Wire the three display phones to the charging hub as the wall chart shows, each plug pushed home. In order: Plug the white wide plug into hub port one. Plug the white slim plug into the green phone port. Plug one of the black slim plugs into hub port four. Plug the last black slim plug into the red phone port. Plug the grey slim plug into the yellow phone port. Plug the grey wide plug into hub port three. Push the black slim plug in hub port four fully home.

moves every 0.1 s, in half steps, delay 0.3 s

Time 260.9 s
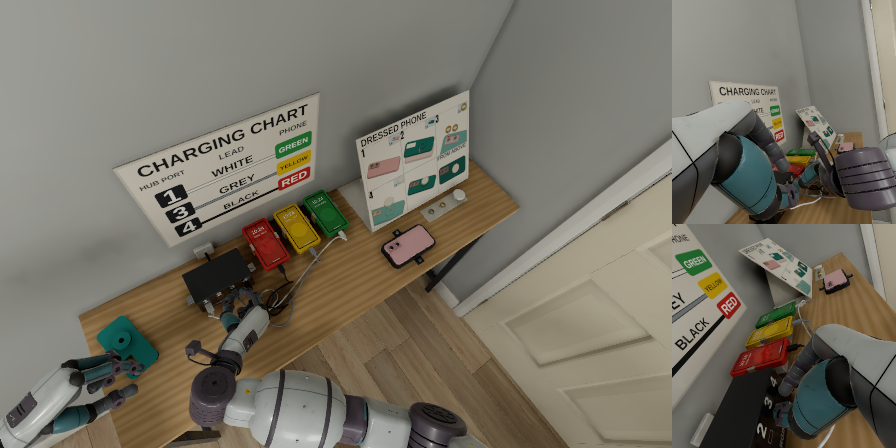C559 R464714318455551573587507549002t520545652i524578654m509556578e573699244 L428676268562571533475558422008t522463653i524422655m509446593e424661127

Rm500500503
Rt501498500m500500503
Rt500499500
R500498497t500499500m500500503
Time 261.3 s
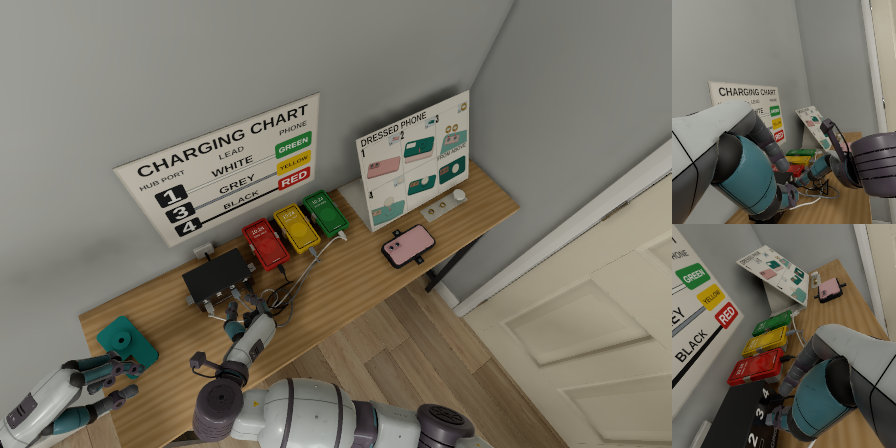C559 R467710314455551573587507549005t521541653i524578654m509554586e576700244 L428676268562571533475558422008t522463653i524422655m509446593e424661127

Rm500500503
hold
R500500500m499500502
hold
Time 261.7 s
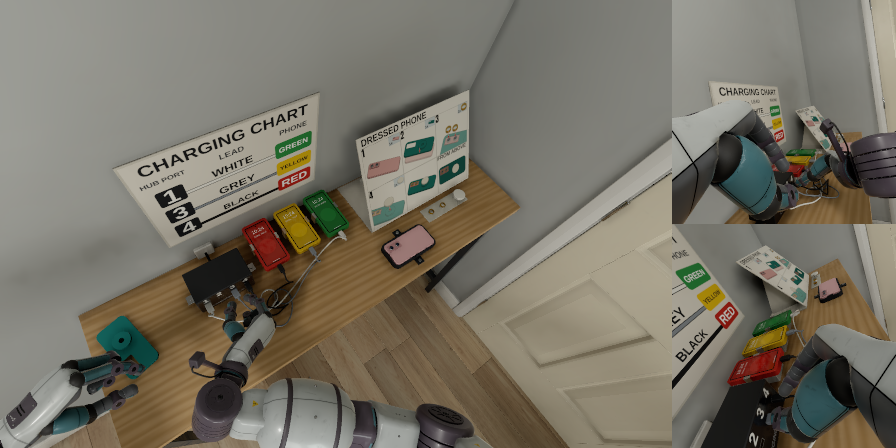C559 R467709314455551573587507549006t521539653i524577654m509554589e576700244 L428676268562571533475558422008t522463653i524422655m509446593e424661127

hold
R515508514t500502500i500498500
R526518528i500499500
R533522536t501509498i501493498m500500498
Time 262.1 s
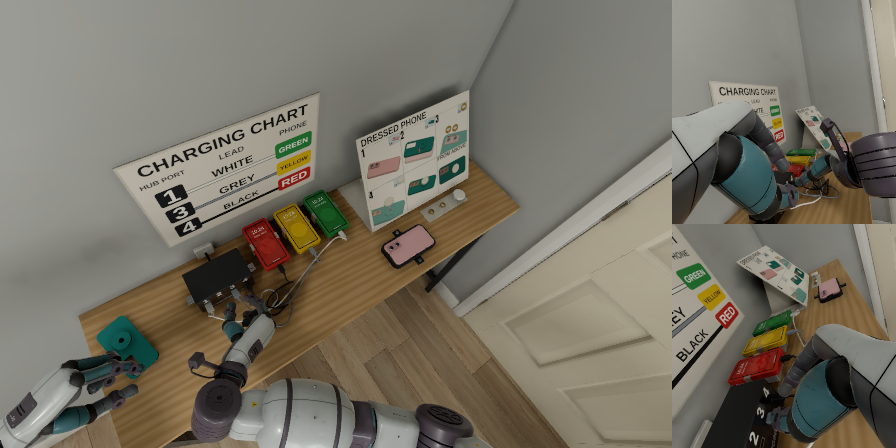C559 R467709313455551573587507549006t521539653i524577654m508554592e576700244 L428676268562571533475558422008t522463653i524422655m509446593e424661127

R528520532t500501500i500499500m500500501e529502515
R518512519t500504499i500496499m501500500
Rt499497501i499504501m500500501
R500500500t500499500i500501500
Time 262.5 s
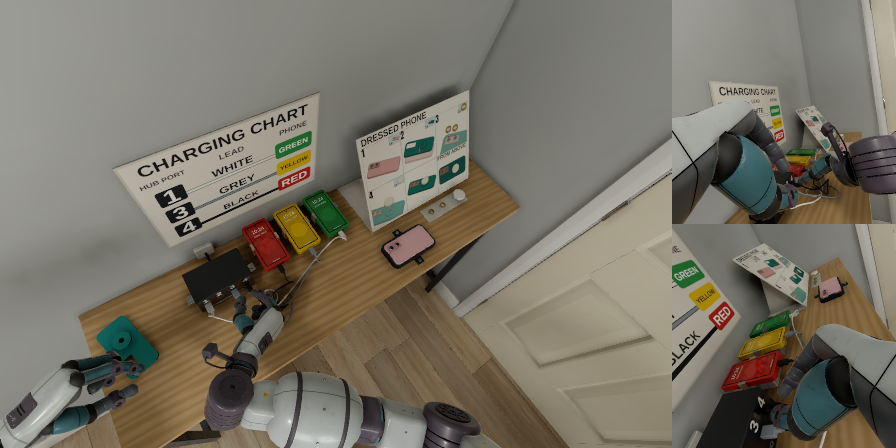C559 R472713319455551573587507549000t522544652i524573654m508554591e580701245 L428676268562571533475558422008t522463653i524422655m509446593e424661127

Rt501505499i501495499m500500498
Rt500499501i500502501m500500501
Rt500503500i500498500m500500499
Rt499496501i499503501m500500501
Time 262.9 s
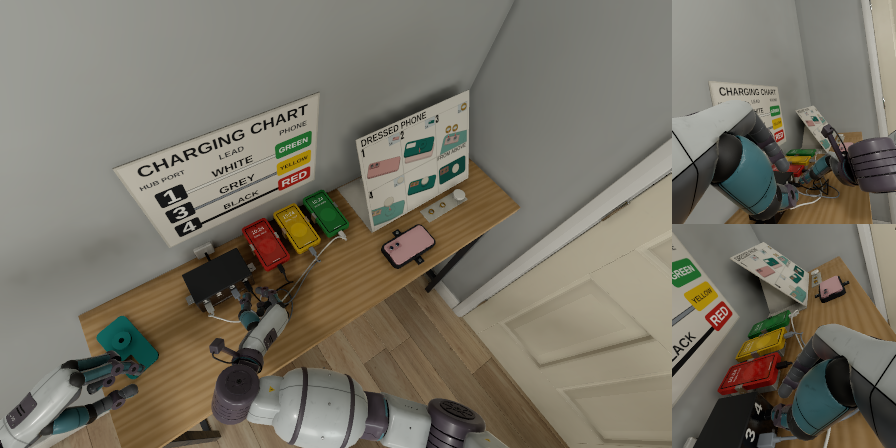C559 R473714320455551573587507549001t522543653i524575654m508554592e583701247 L428676268562571533475558422008t522463653i524422655m509446593e424661127

R500502500
hold
Rt500498500
hold
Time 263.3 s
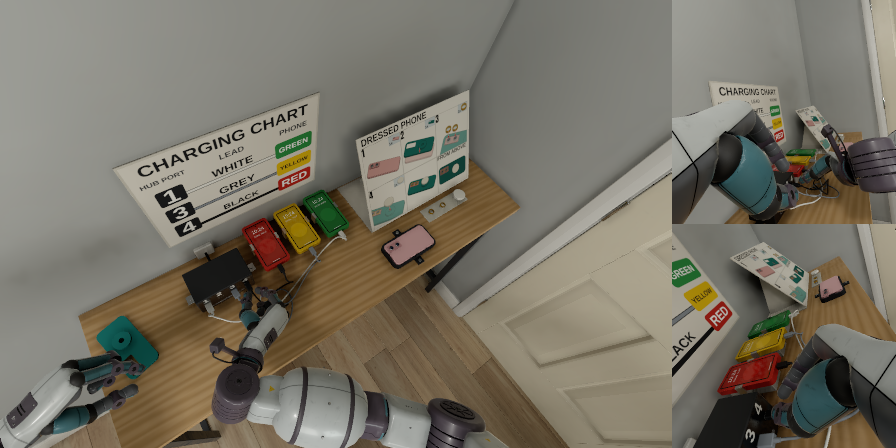C559 R473714321455551573587507549000t522544653i524573654m508554592e582701247 L428676268562571533475558422008t522463653i524422655m509446593e424661127

hold
R498514503
R495526506
R495530506
R496524505
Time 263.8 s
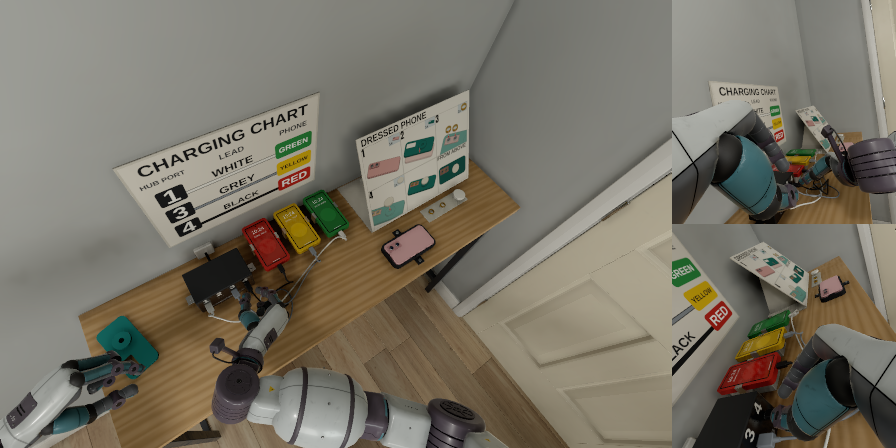C559 R473714321455551573587507549003t521541653i524574655m508554592e582701247 L428676268562571533475558422008t522463653i524422655m509446593e424661127

R499514502
hold
hold
Rt500503500i500498500
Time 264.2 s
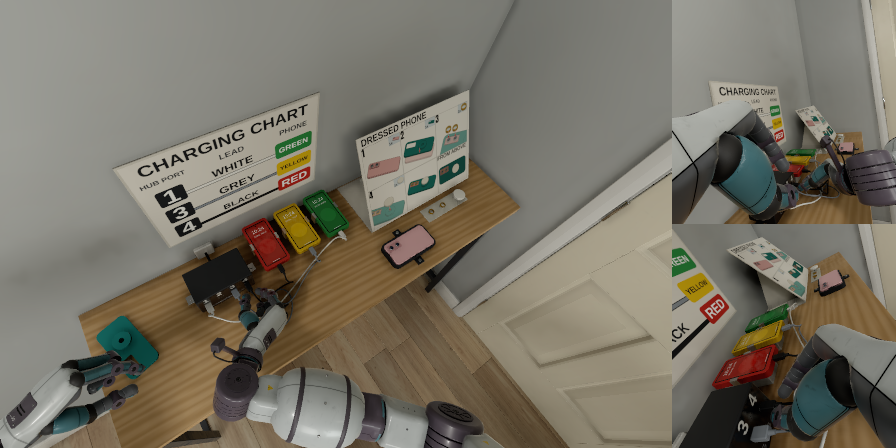C559 R473719322455551573587507549003t521541653i524574655m508554592e582702245 L428676268562571533475558422008t522463653i524422655m509446593e424661127

Rt500505500i500496500
hold
Rt500504500i501496500
Rt500504500i501496500
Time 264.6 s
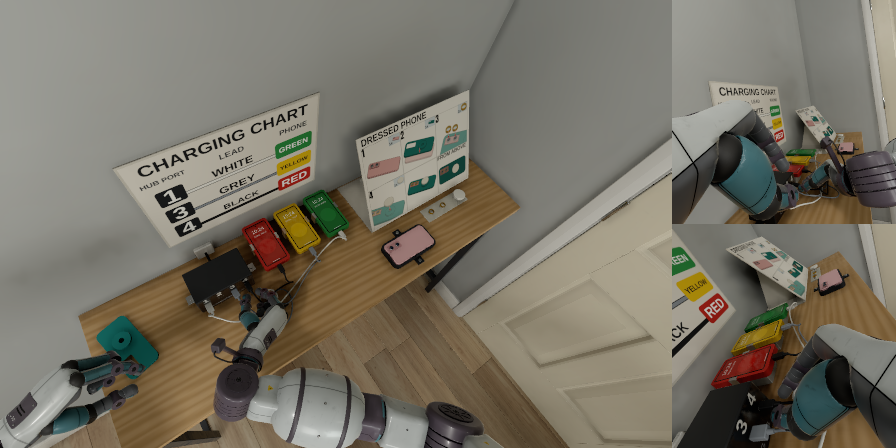C559 R473720322455551573587507549001t521542653i524574655m508554592e582702245 L428676268562571533475558422008t522463653i524422655m509446593e424661127

Rt500504500i501496500
Rt500504500i500495500
Rt500501500i500498500
Rt501506498i501494498m500500499
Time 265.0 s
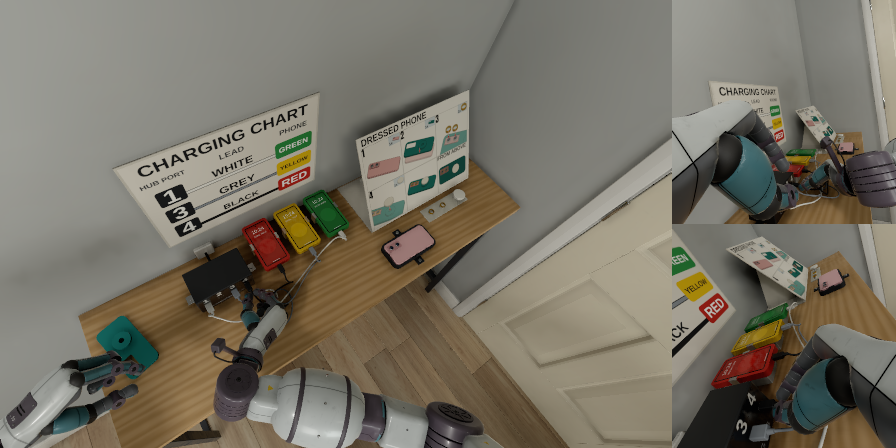C559 R473720322455551573587507549000t522548653i525569655m508554592e582702245 L428676268562571533475558422008t522463653i524422655m509446593e424661127

Rt500508498i501492498m500500496
hold
Rt501506498m500500496
Rt501507498i501492497m500500496
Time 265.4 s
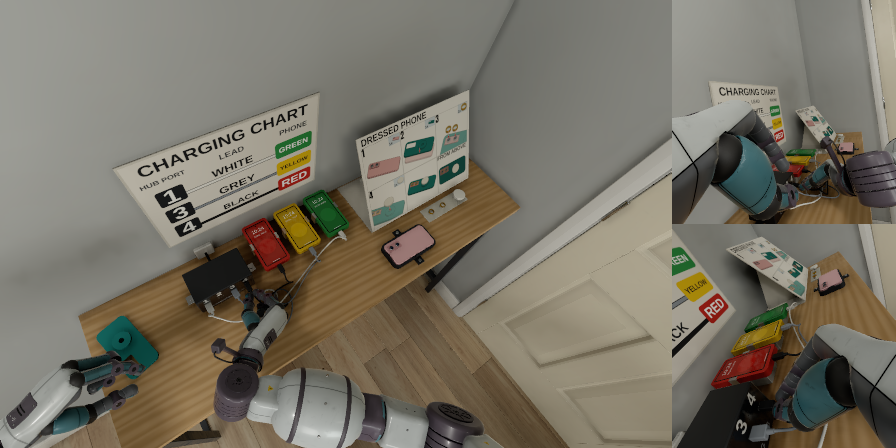C559 R473720322455551573587507549000t521549653i525567655m508554592e582702245 L428676268562571533475558422008t522463653i524422655m509446593e424661127

Ri501494498m500500496
hold
Rt502505499i501496499
Rt502499500i500502500m500500503
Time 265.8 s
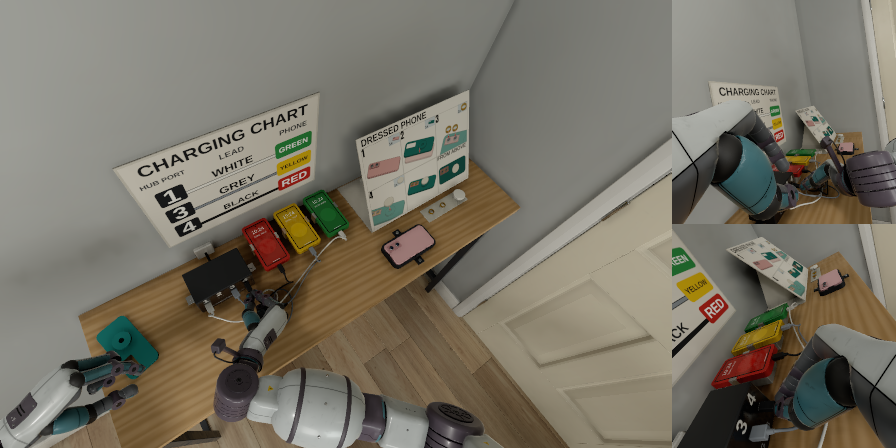C559 R473720322455551573587507549000t520551653i525563655m509554586e582702245 L428676268562571533475558422008t522463653i524422655m509446593e424661127

Rt501492500i498512501m500500507
Rt501489500m500501508
Ri498512500m500501505
Ri499504499
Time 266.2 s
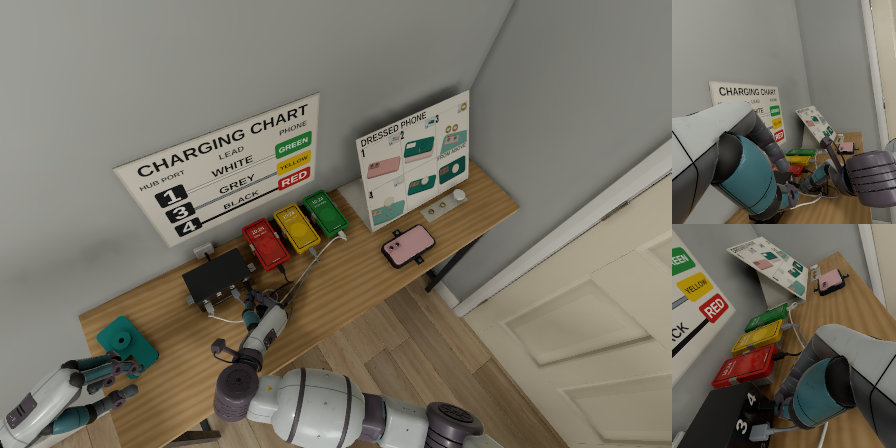C559 R473720322455551573587507549000t520550653i525564655m509554586e582702245 L428676268562571533475558422008t522463653i524422655m509446593e424661127

Ri500501499
hold
hold
hold
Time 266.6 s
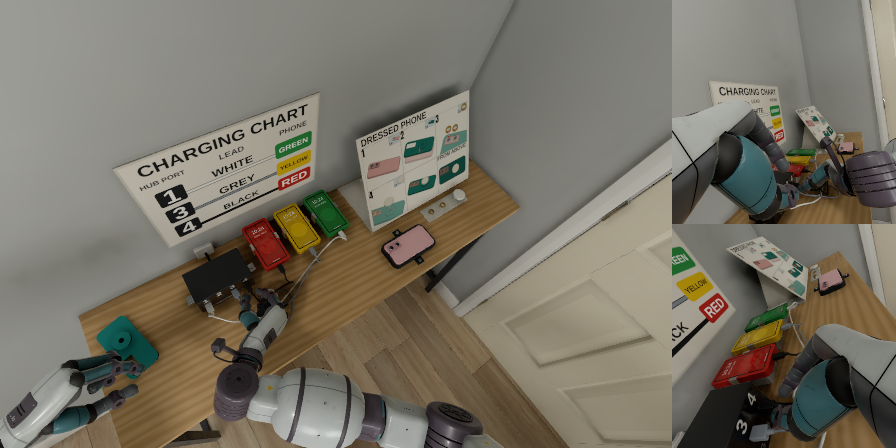C559 R473720322455551573587507549004t521541653i524575655m509555593e582702245 L428676268562571533475558422008t522463653i524422655m509446593e424661127

R499502502
R496504505
R495504506
R495504504
hold
R500502500
Rt500501500
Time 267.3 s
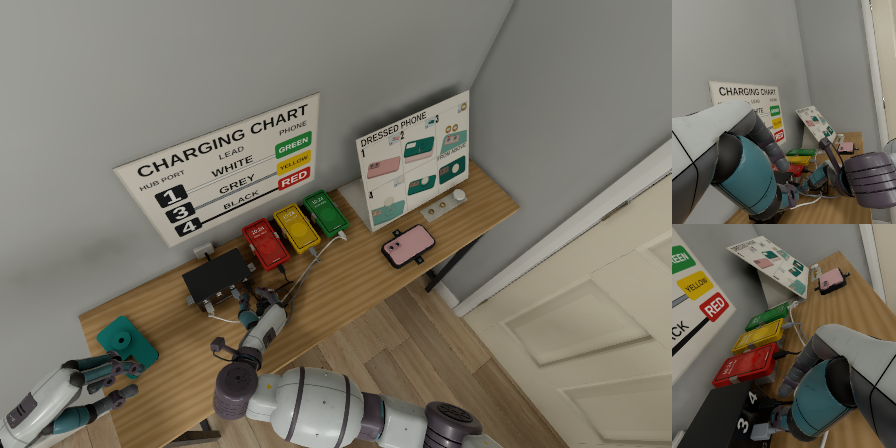C559 R472721323455551573587507549004t521541653i524575655m509555593e581702245 L428676268562571533475558422008t522463653i524422655m509446593e424661127

Rt500504500i500496500
hold
Rt500504500i500496500
Rt500504500i500496500
Ri500496500
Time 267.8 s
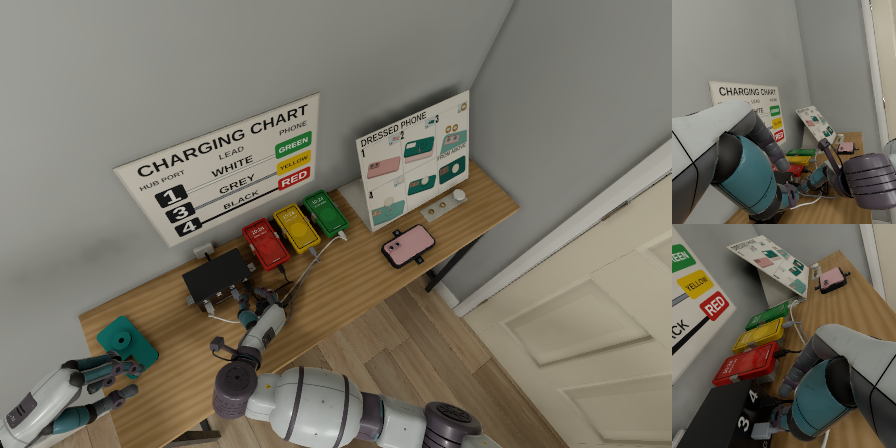C559 R472721323455551573587507549004t521541653i524575655m509555593e581702245 L428676268562571533475558422008t522463653i524422655m509446593e424661127

Rt500504500i500495500
Rt500501499i500498499
Rt501506498i501493498m500499498
Rt501509497i502491497m500499496
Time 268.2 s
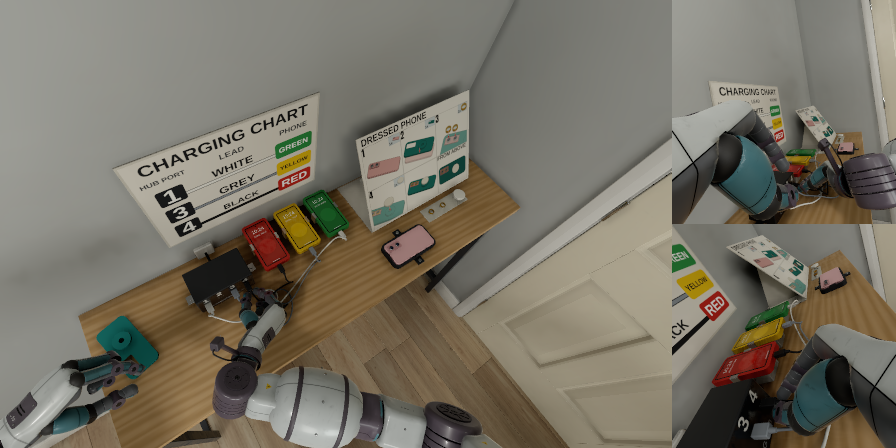C559 R472721323455551573587507549000t521546653i524570655m509555593e581702245 L428676268562571533475558422008t522463653i524422655m509446593e424661127

Rt501509498
Rm500500496
Rm500500496
Rm500500496
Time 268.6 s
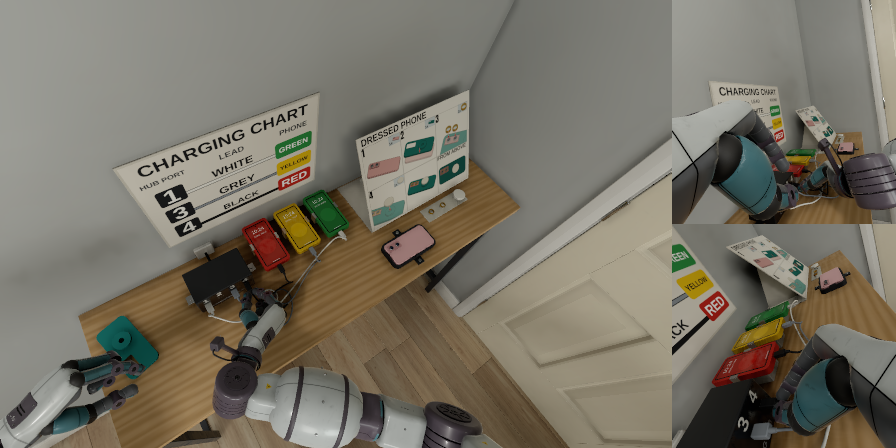C559 R472721323455551573587507549000t521547653i525569655m509554591e581702245 L428676268562571533475558422008t522463653i524422655m509446593e424661127

Ri501491497m500500496
Rt501510497i501489497m500500496
R499498502t501512496i502488496m500500496
R498498503m500500497
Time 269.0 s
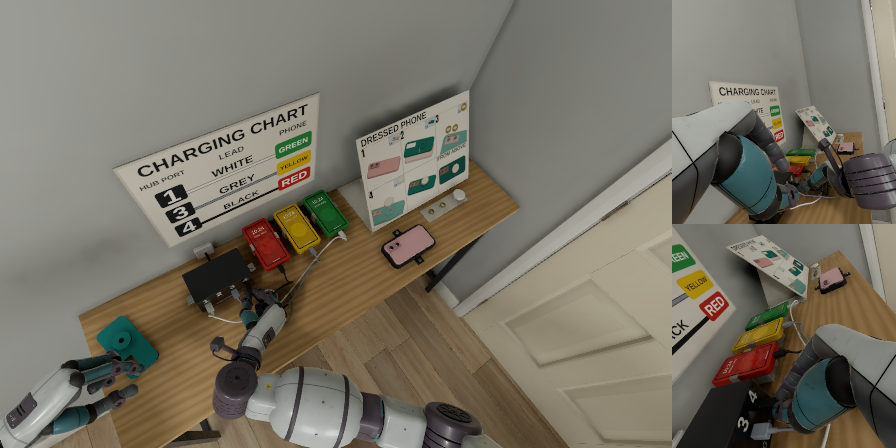C559 R472721323455551573587507549000t522548653i525569655m509554586e581702245 L428676268562571533475558422008t522463653i524422655m509446593e424661127

R496498505i502487495m500501497
R495498506
R494500508
R494500508
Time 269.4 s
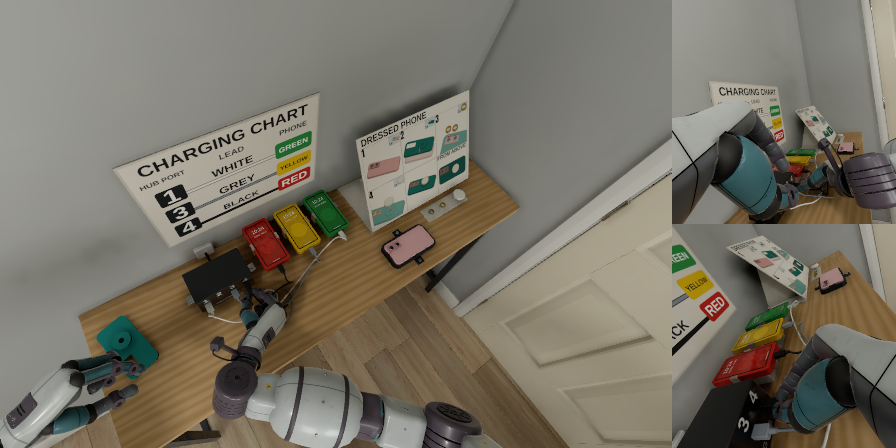C559 R472721323455551573587507549000t521548653i525568655m509554581e581702245 L428676268562571533475558422008t522463653i524422655m509446593e424661127

hold
hold
R495502509
hold
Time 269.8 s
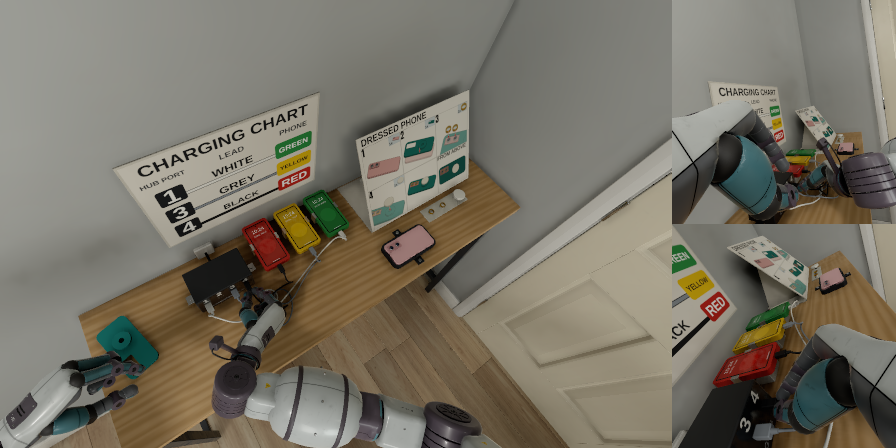C559 R471720323455551573587507549000t521548653i524569655m509555579e580701245 L428676267562571533475558422008t522463653i524422655m509446593e424661127

R495502506i502487496m500501500
R496502505t502507498i502492497m500500502
R498500503t501499500i500500499m500499505
R500500503t501494500i499505499m500499511
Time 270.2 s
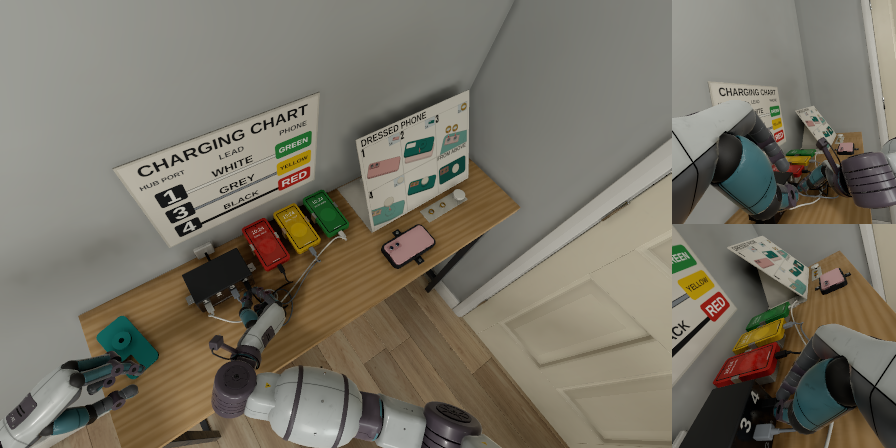C559 R471720323455551573587507549000t520548653i524569655m509555579e580701245 L428676267562571533475558422008t522463653i524422655m509446593e424661127

Rt501494500i499505500m500499507
Rt501494500i499505500
R500500500m500500503
R501492498t500499500i500501500e502496507
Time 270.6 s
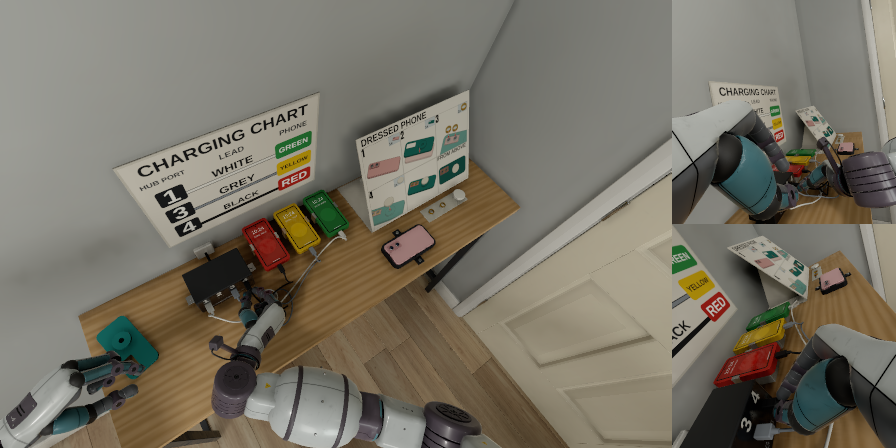C559 R471720323455551573587507549000t520547653i524570655m509555583e580701245 L428676268562571533475558422008t522463653i524422655m509446593e424661127

R502482497m500500503e504496508
R505470494t500501500m500500502e505498506
R507468488e505500504
R505476491
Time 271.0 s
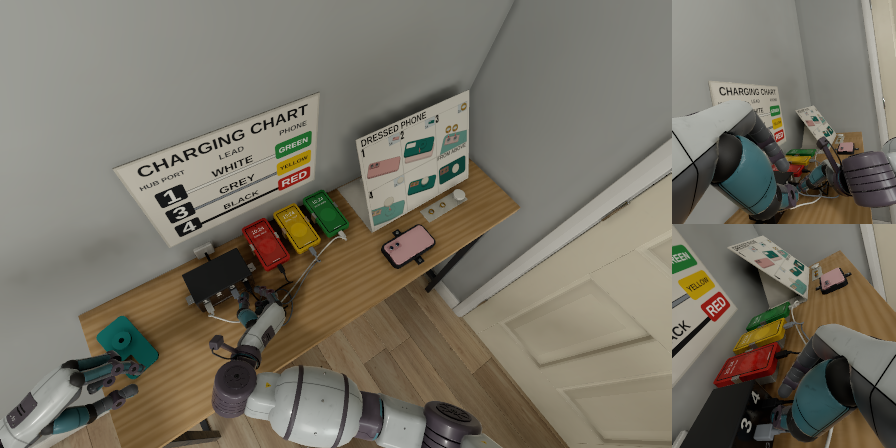C559 R472720323455551573587507549004t521541653i524575655m509554591e581701246 L428676268562571533475558422008t522463653i524422655m509446593e424661127

hold
hold
hold
R519464495t500497500i500503500 L524482466t499502500i499498500
